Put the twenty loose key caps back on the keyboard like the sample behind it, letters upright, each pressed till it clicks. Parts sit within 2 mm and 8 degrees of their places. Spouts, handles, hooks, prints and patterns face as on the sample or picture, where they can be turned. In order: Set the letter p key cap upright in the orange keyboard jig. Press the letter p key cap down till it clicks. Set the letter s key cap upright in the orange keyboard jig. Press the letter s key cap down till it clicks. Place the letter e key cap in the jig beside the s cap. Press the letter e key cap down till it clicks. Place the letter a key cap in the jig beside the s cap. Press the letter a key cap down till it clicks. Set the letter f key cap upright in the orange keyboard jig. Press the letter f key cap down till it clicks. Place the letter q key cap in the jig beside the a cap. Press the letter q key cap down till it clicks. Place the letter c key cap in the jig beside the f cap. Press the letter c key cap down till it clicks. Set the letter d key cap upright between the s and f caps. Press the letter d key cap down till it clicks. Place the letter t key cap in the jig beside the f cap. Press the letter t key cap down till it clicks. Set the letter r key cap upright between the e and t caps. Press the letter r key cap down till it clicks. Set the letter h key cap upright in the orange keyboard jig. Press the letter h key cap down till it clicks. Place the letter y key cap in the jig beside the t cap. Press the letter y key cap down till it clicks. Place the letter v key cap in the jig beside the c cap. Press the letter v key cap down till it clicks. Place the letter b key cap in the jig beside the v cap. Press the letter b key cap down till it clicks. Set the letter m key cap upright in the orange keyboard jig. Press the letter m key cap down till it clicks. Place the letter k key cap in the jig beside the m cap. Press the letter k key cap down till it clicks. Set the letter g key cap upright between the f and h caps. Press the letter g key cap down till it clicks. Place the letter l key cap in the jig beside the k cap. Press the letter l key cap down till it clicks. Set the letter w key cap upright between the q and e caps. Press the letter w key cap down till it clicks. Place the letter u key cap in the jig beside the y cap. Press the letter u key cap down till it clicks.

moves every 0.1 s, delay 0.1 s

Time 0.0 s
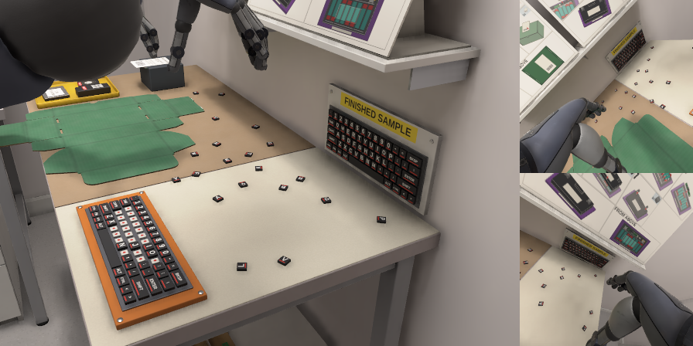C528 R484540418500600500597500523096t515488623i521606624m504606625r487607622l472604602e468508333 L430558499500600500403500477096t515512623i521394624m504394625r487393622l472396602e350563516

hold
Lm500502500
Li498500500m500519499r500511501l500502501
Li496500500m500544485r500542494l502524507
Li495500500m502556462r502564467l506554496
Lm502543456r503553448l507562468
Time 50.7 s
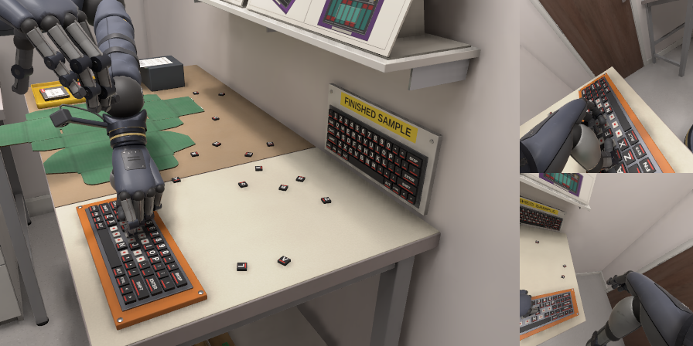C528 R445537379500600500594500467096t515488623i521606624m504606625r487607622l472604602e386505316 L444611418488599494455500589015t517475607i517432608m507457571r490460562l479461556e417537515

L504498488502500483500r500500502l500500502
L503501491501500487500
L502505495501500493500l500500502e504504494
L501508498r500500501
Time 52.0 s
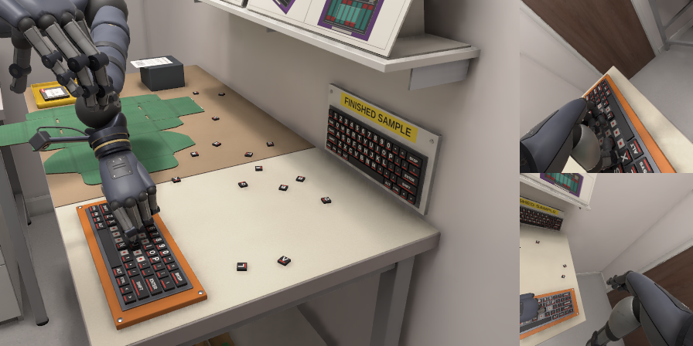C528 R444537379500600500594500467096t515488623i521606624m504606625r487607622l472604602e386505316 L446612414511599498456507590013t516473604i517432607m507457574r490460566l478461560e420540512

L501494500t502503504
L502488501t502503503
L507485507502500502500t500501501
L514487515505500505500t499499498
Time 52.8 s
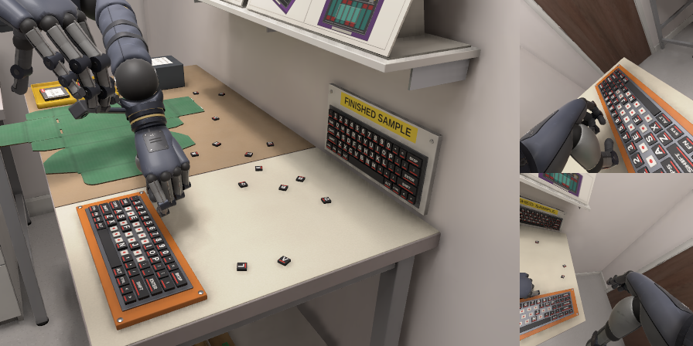C528 R445537378500600500594500467096t515488623i521606624m504606625r487607622l472604602e386505316 L457606424503600502457499590015t517475607i517432607m507457574r490460566l478461560e416533516

L547501549497502506500e497503504
L546504547497502506500
L546510545497502505500
L543517544498502505500
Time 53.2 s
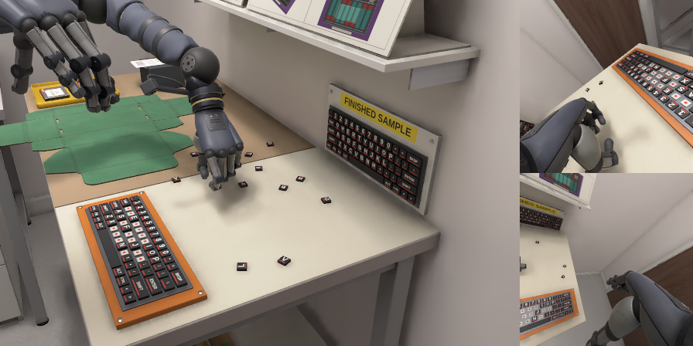C528 R445537379500600500594500467096t515488623i521606624m504606625r487607622l472604602e386505316 L476606445494600497458500591015t517475607i517432607m507457574r490460566l478461560e414535518

L534518535498501504500
L524515524499500502500
L512509513500500501500
L504503504
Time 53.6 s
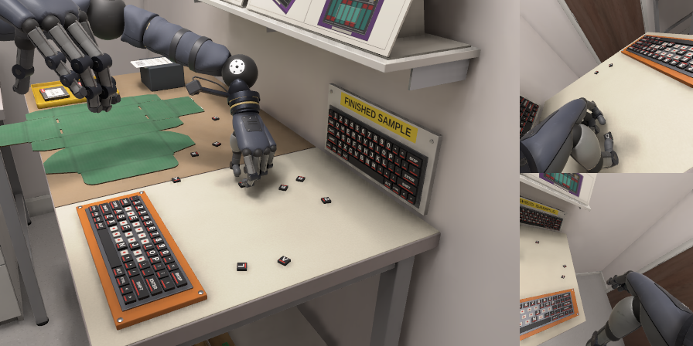C528 R445537379500600500594500467096t515488623i521606624m504606625r487607622l472604602e386505316 L491613460487599494460500591015t517475607i517432607m507457574r490460566l478461560e419542512

hold
hold
L500505500501500499500t500497500i500503500
L500509500t500495500i500505500
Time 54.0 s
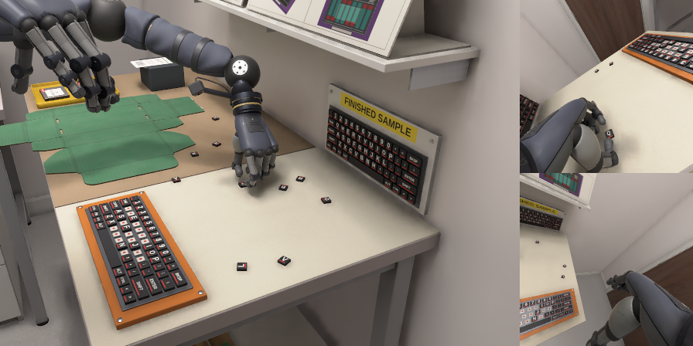C528 R445537379500600500594500467096t515488623i521606624m504606625r487607622l472604602e386505316 L492614461487599494460500592015t517475607i517432607m507457574r490460566l478461560e420543511

L499509499500500499500
L500505499i500505500
Lt500498500i500505500
Li501505500
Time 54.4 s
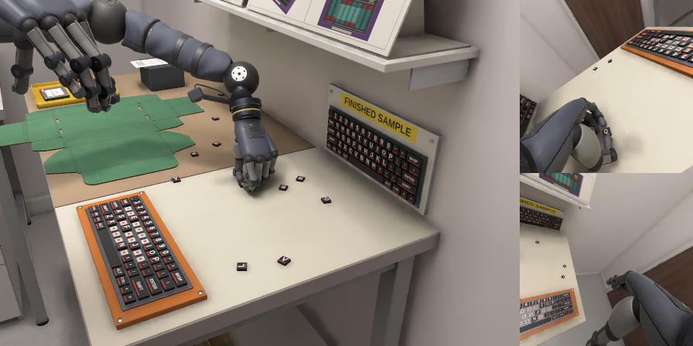C528 R445537379500600500594500467096t515488623i521606624m504606625r487607622l472604602e386505316 L492617461488599495460500592007t518470606i518438608m507457574r490460566l478461560e420544510

Lt500498500i501505500
L500500500t500497500i501505500
L500496500t500500499i500501499e501495500
L498490500500499500500t500497498i500502498m500500498r500499498l501499498
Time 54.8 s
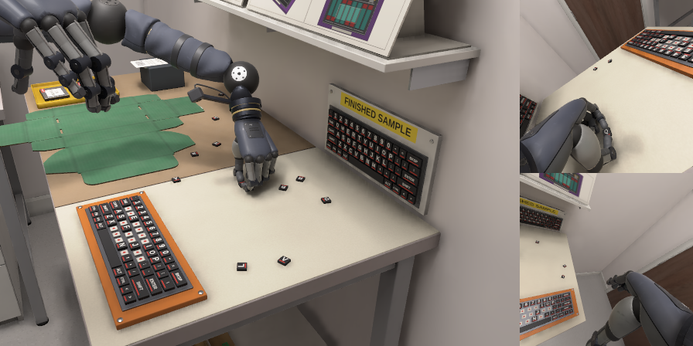C528 R445537379500600500594500467096t515488623i521606624m504606625r487607622l472604602e386505316 L492616461488599495460500592004t517469607i519442609m507457574r490460566l478461560e420544510

L492481496500492500500m500500497r500500497
L484476492500485500500t501496499i501504499m500500497l501500497
L478479490500480500500i501505498m500500497r500500497l500500497
L474487488500478500500m500500497r500500497e479481523
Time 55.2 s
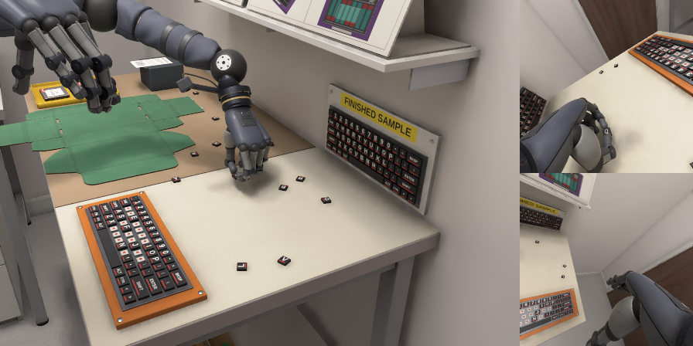C528 R445537379500600500594500467096t515488623i521606624m504606625r487607622l472604602e386505316 L488609459489599493447500585003t518467606i519441608m507457571r490460563l479461557e416539516

Re499498499 L474492487500477500500t500497498m500500497r500500497l500500498e481482518
L474494486499477500500m500500497r500500497l501499498
L474497486499477501500
L474499487500477501500m500500497r500499498l500499498e489503510
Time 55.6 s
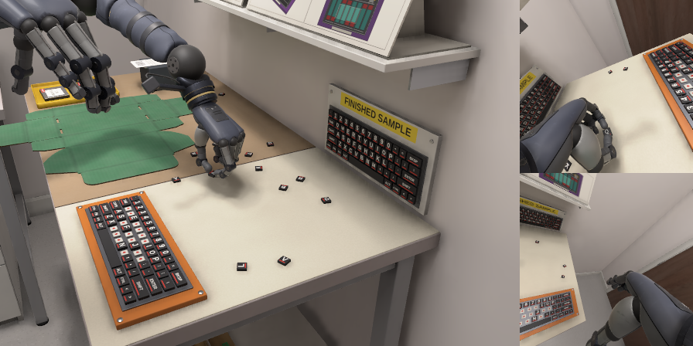C528 R445537379500600500594500467096t515488623i521606624m504606625r487607622l472604602e385505315 L476606453492599490422500563003t518468607i518441608m507457567r490460560l479460554e408532524

Re500501500 L475500487500477500500e491509507
Re500500500 L476500488500477500500e494511505
L472501485500474500500m500499499r500499499l500499499e499511499
L467502483500469500500e508508494
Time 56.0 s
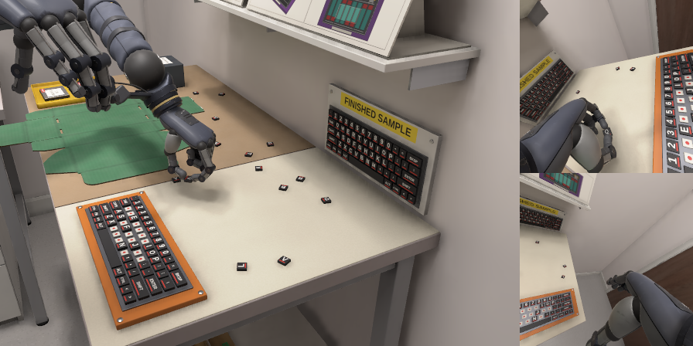C528 R445537379500600500594500467096t515488623i521606624m504606625r487607622l472604602e385505316 L466606448495599488406500534003t518468607i518441608m507457565r490459558l479460553e403534527

L464502480500466500500
L460505478500462500500
L456510476500459500500
L464511480500466499500
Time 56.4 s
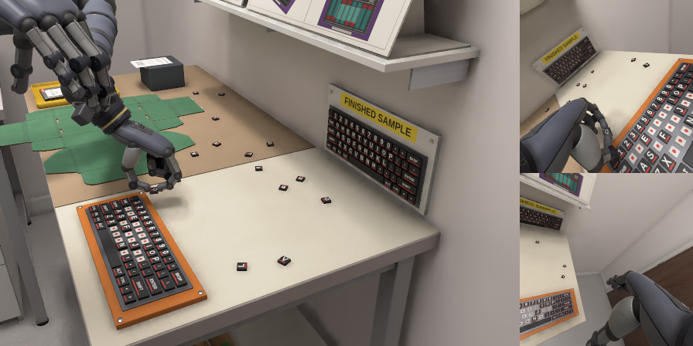C528 R445537379500600500594500467096t515488623i521606624m504606625r487607622l472604602e385504315 L450607439502599486402500482004t518468607i518441608m507456564r490458558l478459552e411538521

L475509486500477500500
L487506494501488500500
hold
L499501501500499501500
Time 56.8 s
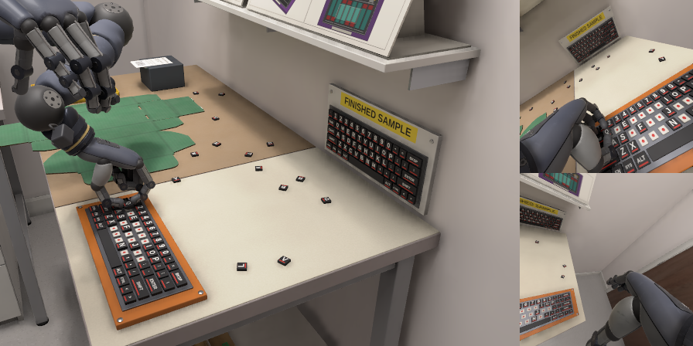C528 R445537379500600500594500467096t515488623i521606624m504606625r487607622l472604602e385504315 L441610434508599488411501455004t518468607i518441608m507456564r490458558l478459552e422546507

L500500500500500501500
hold
Lt499498498i500504498
L500502499t500499499i500501499
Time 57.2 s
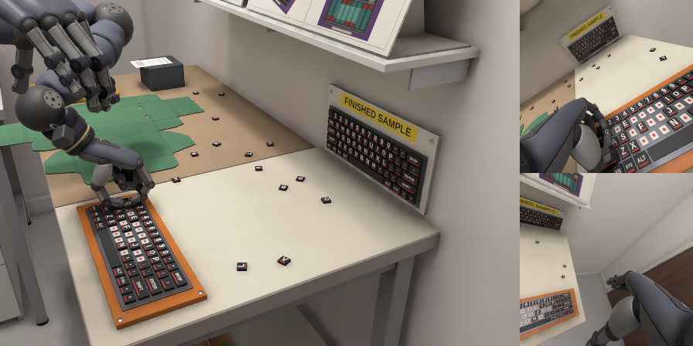C528 R445537379500600500594500467096t515488623i521606624m504606625r487607622l472604602e385504315 L441610434507599488411501454004t518468607i518441608m507456564r490458558l478459552e422546507

L501504499t500501500i500499500
L501504500t500503501i500498500
L500503500t500504500i500496500
Lt499508501i499491500m500501503r500500502l500501502
